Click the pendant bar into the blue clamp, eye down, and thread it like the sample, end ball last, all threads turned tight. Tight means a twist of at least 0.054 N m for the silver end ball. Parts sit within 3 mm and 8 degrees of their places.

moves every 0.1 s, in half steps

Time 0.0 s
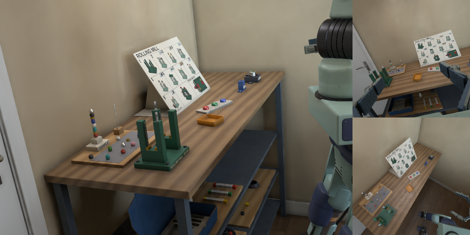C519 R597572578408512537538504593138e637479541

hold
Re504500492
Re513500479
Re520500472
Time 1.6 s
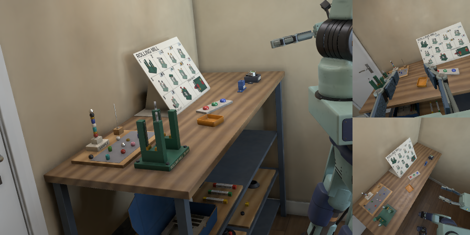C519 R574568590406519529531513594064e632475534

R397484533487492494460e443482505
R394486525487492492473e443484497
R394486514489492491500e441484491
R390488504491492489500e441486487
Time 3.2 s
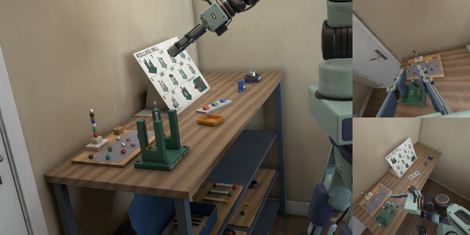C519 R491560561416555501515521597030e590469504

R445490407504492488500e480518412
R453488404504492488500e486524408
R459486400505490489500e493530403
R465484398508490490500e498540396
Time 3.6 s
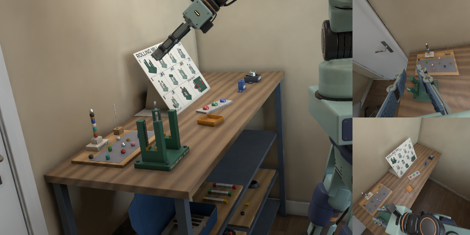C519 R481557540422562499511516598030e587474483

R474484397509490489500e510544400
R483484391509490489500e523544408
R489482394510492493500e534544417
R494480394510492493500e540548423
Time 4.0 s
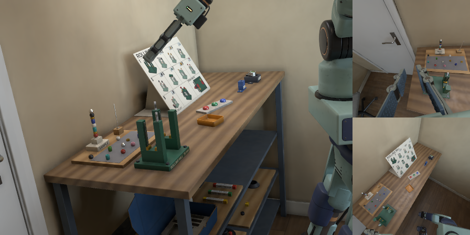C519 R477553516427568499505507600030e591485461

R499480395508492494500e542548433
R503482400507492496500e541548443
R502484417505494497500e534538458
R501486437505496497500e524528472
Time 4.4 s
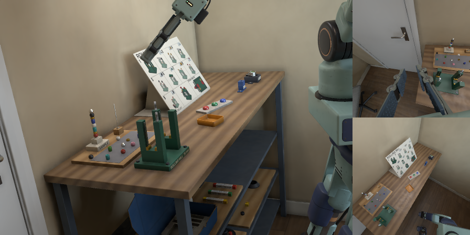C519 R477549496429571500501501600030e599495448

R500494468e513514487
R502498492500498500500e503502498
R500500500
hold
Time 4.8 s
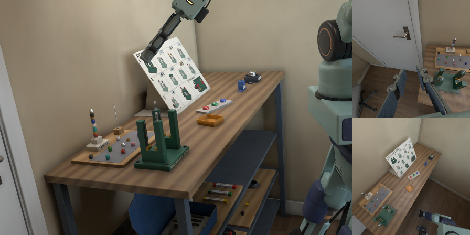C519 R477549494429571500500500600030e601497446

hold
hold
B500499498
B502494491
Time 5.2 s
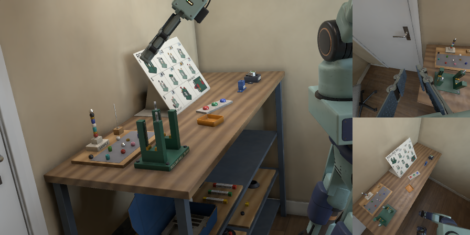C519 R477549494429571500501500600030e601497447

B504487482
B505481473
B506476466
B507471459
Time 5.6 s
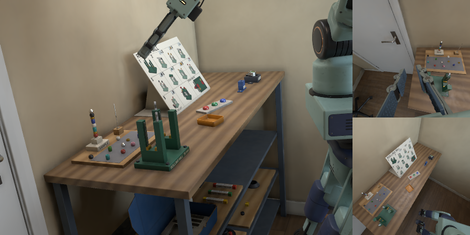C519 R474549515430571507509500600030e594497455

B508468455
B508466451
B508465450
B508465450
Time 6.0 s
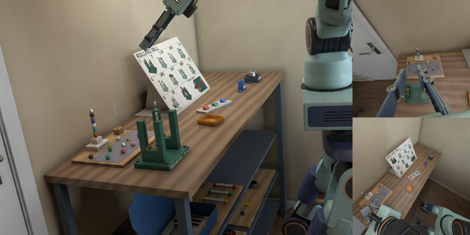C519 R474549546431571516522500597030e584497473

B508468454
B507471458
B506476464
B505481472
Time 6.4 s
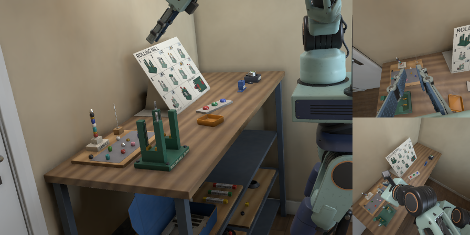C519 R477549577434571524535500594030e577497490

B503487481
B502493490
hold
hold
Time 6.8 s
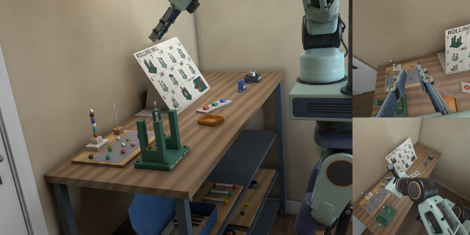C519 R479549586435571527538500592030e575497495

hold
hold
hold
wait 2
R501504502
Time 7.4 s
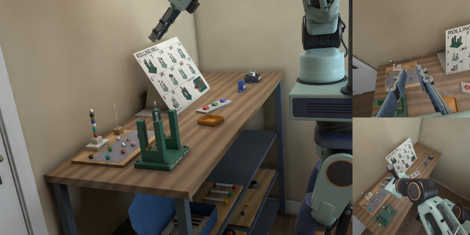C519 R479549586435571527538500592030e575497495

R504510502494500499500
R507520503488498501500e493486519
R511528505484498501500e491480526
R512536504479496502500e490472536
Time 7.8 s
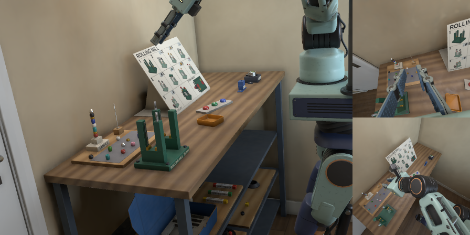C519 R480553586434572521538507592030e574494498

R516542502473496503500e488466547
R517540501468496507500e489462555
R518538495465496509500e493458565
R518530491464496515500e496458573
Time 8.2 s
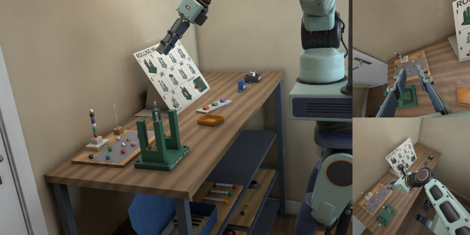C519 R484562586430572502534530589030e572486510

R517520489461496521500e501456581
R514504488462498526500e510456587
R503484483458504528500e526456586
R482462469450512522500e547458577
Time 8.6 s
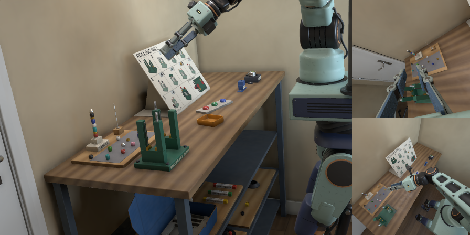C519 R486563583418555483525561576030e575476528

R465450458444516513500e560464571
R462456458453512505500e564470570
R476482478489502498500e557478560
R487506499524492493500e546486551
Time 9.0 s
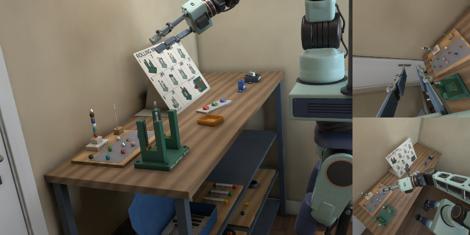C519 R479555575414545475526580554030e588470543

R492520513540486492500e534490547
R491524518543486493500e524494547
R490526524543486493500e516496545
R490528524543488493500e509498542
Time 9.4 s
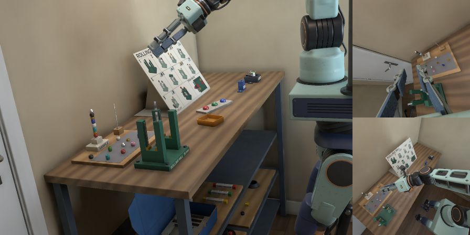C519 R477560579419556482523558578030e594468554

R489528527543488493500
R488528525540488492500
R487526528536490493500
R486526526533490492500e486504533
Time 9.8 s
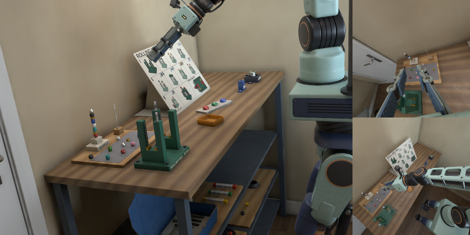C519 R475566585424565493517530594030e593468563

R486524522532490493500e482504527
R487520516527490494500e484504523
R490516517524492496500e486504519
R491512511522492497500e488504511
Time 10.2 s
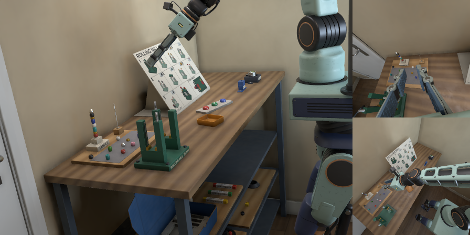C519 R472571589427568502510509599030e590469569

R493508504518492498500
R496504501512492497500
R499502498506496498500
hold
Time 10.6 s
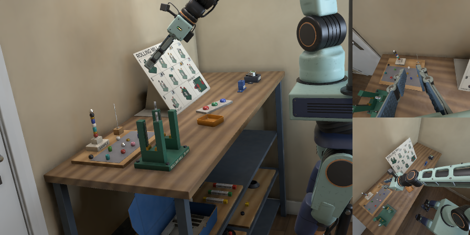C519 R471572590428569505505499600030e588470570

hold
hold
R487522506498502497500
R472544512497504492500
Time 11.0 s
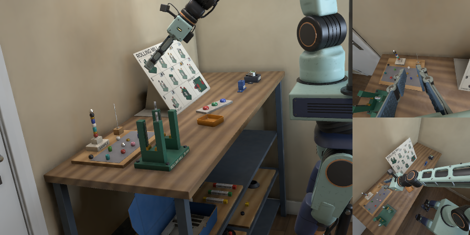C519 R470573590428570505506499600030e587470572

R462562516498504489500
R461568517499506488500e421524512
R462568516498508487500e415526495
R462570516497508485500e412530480
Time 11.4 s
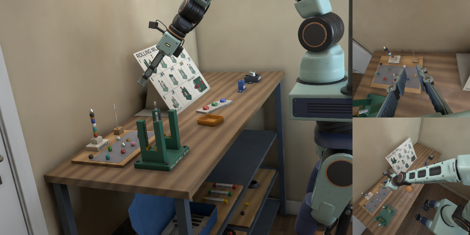C519 R461589593436576506510500600030e570476575

R461570514499508484500e411536468
R460564512498508487500e416538465
R459558511499506488500e422542466
R459554511499506488500
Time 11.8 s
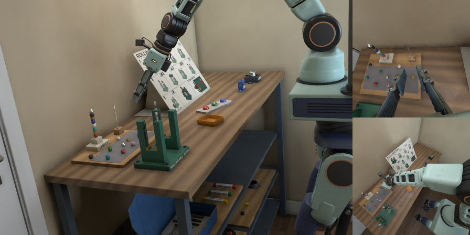C519 R453603596445583508515500599030e551484569

R459552511499506491500
R460544508500504493500
R468534507498504494500
R482516502
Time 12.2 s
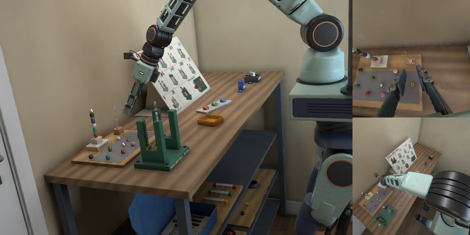C519 R444613598451587509518500598030e538494564

R497504502
R501498502501500502500
hold
R496504501501498502500
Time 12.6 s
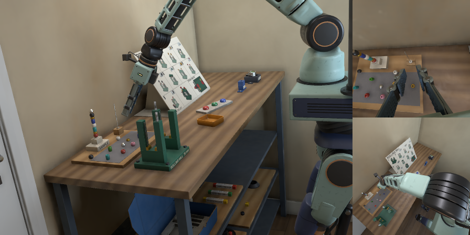C519 R444614598451587509518500598030e538495564

R488516503501492512500
R479526509502486521500
R480530513503486519500
R479524509503486519500
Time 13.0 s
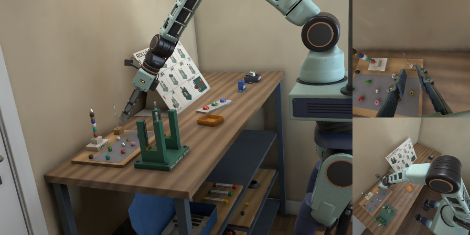C519 R441618599442582507512500599030e540498583

R476516504502488521500
R475508509500494514500
R474510505500496507500
R473514499
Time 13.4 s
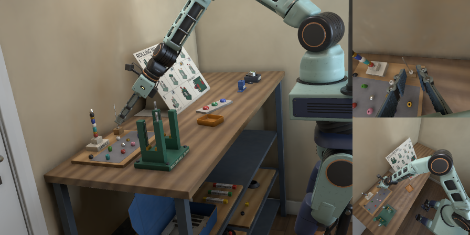C519 R435622601433574504505500600030e543507602

R477514501
R487508502
hold
hold
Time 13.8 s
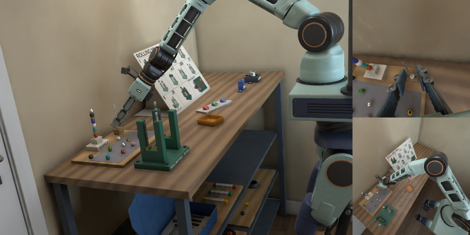C519 R432624601433574503505500600030e541509602

R500500500
R498500497
hold
hold
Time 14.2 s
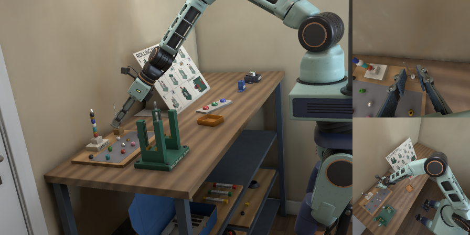C519 R431624600433574503505500600030e541509601

hold
R500500500500500500470
hold
hold
